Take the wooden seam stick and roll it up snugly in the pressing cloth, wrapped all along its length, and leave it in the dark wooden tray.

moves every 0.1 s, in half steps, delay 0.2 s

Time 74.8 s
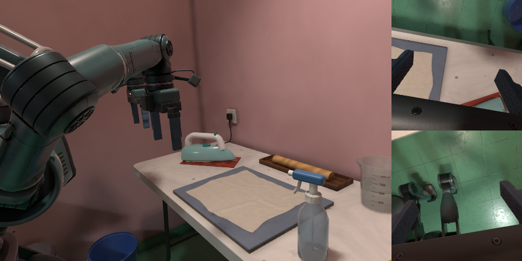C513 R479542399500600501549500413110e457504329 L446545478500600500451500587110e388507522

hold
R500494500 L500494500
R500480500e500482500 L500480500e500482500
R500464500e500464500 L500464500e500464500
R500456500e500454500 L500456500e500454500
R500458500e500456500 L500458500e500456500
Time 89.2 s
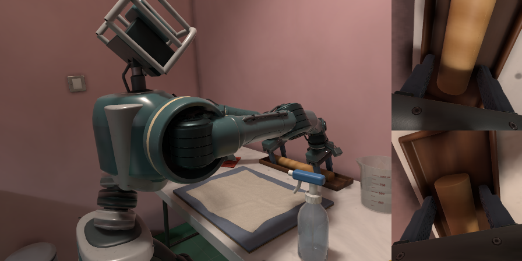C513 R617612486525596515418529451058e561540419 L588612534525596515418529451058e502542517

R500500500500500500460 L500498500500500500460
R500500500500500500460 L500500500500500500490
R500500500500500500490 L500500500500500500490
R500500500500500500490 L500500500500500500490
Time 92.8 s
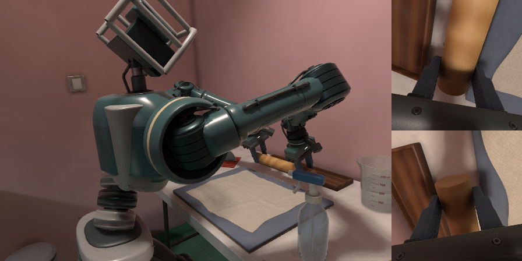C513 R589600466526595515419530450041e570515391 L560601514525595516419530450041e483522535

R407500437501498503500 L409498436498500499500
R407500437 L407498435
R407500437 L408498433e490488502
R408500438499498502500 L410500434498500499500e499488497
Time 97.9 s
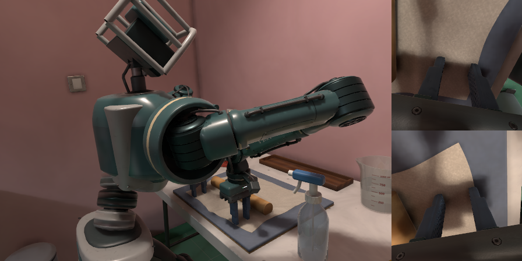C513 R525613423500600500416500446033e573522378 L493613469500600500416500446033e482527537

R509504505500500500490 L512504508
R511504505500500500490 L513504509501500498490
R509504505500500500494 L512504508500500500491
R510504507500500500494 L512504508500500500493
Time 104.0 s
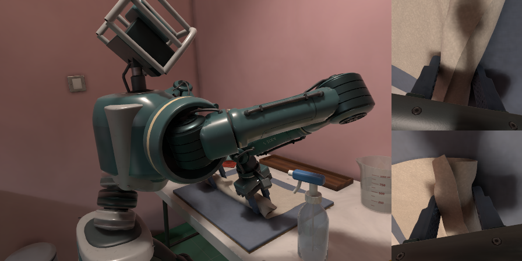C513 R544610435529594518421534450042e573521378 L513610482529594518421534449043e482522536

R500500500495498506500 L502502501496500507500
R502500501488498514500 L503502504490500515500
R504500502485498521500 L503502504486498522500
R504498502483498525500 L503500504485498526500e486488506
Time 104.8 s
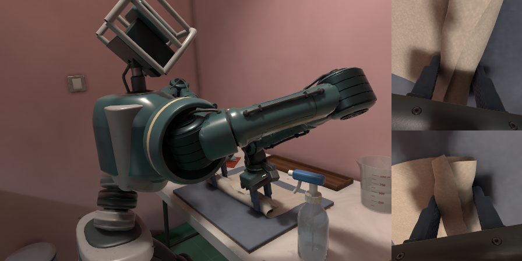C513 R545609436510599506416512447042e572518376 L514609483509599507416511447042e478520538

R504500502484500523500 L504500505485500524500
R502498501489500517510 L503502504487500520500
R504494502499498502508 L503502504488500519500
R505490503507498486514e496478500 L503504504487500520500
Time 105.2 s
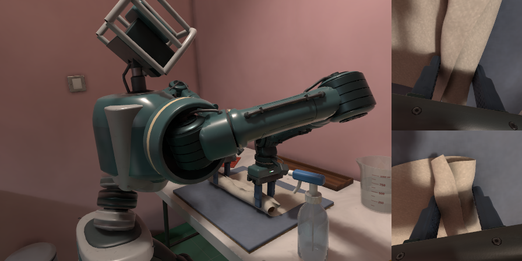C513 R546609436488599493416486447042e573521377 L515609483488599493416486447042e478523539

R505490503515500474500 L501504503485498524500
R505494503521500468500 L501506503483498529500
R505498503522500466500 L501506503482500531500
R505500503522500466500 L501504503479500532500
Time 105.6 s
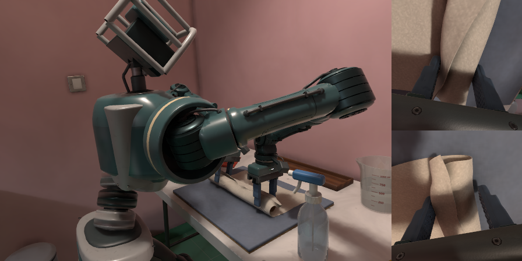C513 R546607437497600498416496446060e572517376 L516608483475596484419471448042e479526539

R504502505521500468500 L499502502479500532500
R504504505521500468500 L499500502479500532500
R504508505519500472500e508528511 L500498500484500528500
R506510505514500478471e509544505 L500496500487500520500
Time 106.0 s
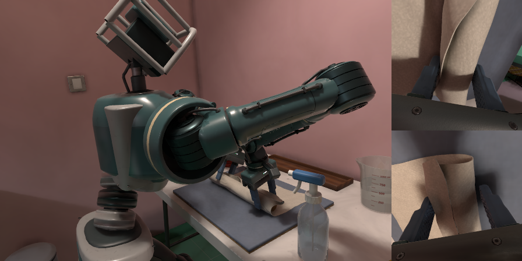C513 R548607437524596515419529448060e572517377 L517608484453583469431444455042e484535536

R506508505508500488500 L502496501492502512500
R505504503 L504496502496500503510e510498494
R504500502495500506500 L509494505505500491509
R504502502487500516500 L512490508511500483518
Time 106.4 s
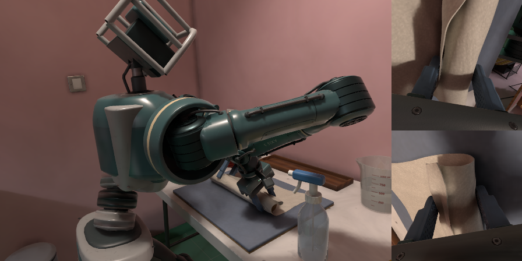C513 R549609438536590523424543451047e573522377 L517608484443573463438432460042e486538534

R504502502483500525500 L512496508515500474500
R504502502479500532500 L509500505520500470500
R505502503478500534500 L505502503522500466500
R504500502478500534490 L505500503522500466500
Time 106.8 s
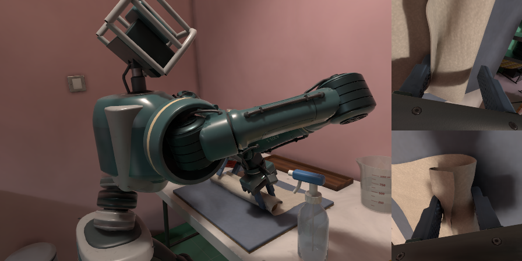C513 R549609439527595517420532449039e572520376 L519606486451582469431442456060e485533535

R504500502478500534500 L506500505522500466500
R504502502478500534500 L507502504521500468500
R504500502481500533500 L505502503519500467500
R501500503481500533500 L505502503520500465500
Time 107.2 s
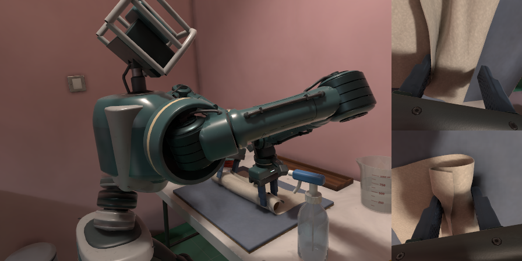C513 R550609439502600501416503446039e572520376 L520607486473595483420468449060e480526538

R501500503479500532500 L505500503522500466500
R503500504478498534500e502522537 L505500503521500468500
R505498503478498534500 L505500503521500468500
R504498502479500532500 L504502505522500466500
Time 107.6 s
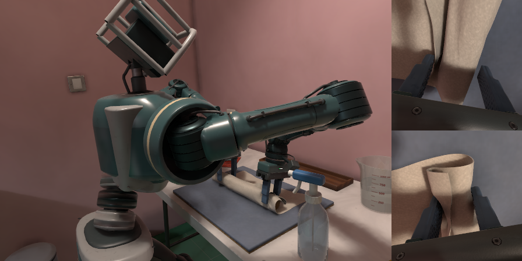C513 R551609440478597486418474448039e573525380 L521607487498600498416497446060e477520538

R504496502479500532500 L506504505522500466500
R504492502479500532500 L507502504521500468500e518498487
R503492504484500528500 L509506505518500473500e520504488
R504494502486500522500 L509508505514500478472e519512489
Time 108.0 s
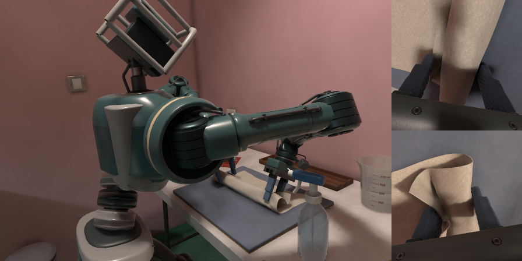C513 R552608440456585471429447454039e573531388 L522607488522597514419526448060e479517537

R504496502 L507508504507500486500
R504498502498498504512 L505504503502500496500
R506494505506498492500 L504502505495500509500
R510492507513498484516 L504500505489500517500
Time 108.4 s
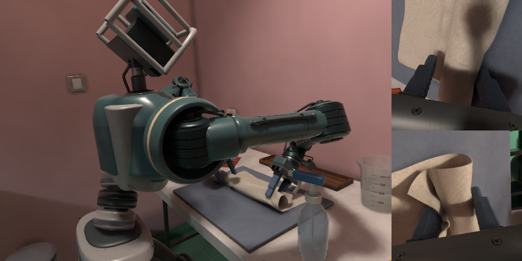C513 R553607441443573463438432461039e572536394 L523609489537590523424544451049e482519535

R511496505517500475500 L504500502485500526500
R509500505520500470500 L504500502480500530500
R507502504522500466500 L504498502479500532500
R505502503522500466500 L503498504479500532500
